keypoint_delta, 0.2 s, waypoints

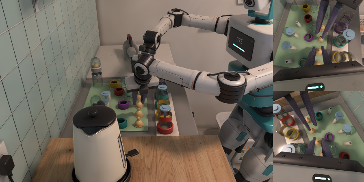R -14 594 1101, -27 87 -42, -84 0 54, 26. L -15 594 1022, -12 87 49, 97 0 24, 26. Base. Camera 679, -2 47 88, 100 4 0

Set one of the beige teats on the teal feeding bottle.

R500525500500499500500499500 L500500500500499500500499499 B499500500
